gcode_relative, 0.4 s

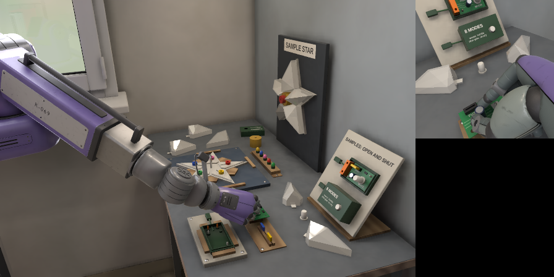R 542 -384 38, 64 40 -65, 53 -85 0, 0, tips 15 36 122, 16 60 122, 7 32 76, -8 28 69, -16 30 60. Base. Camera 109 -1011 542, 42 82 -38, 88 -47 -6

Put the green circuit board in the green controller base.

G91 G1 X-61.6 Y-18.4 Z23.8 A0.5 B-0.4 C-1.0 S0.0
M100 (middle) -0.2 0.0 -2.7
M100 (ring) 0.2 0.0 -2.1
M100 (little) -0.7 0.9 -0.9
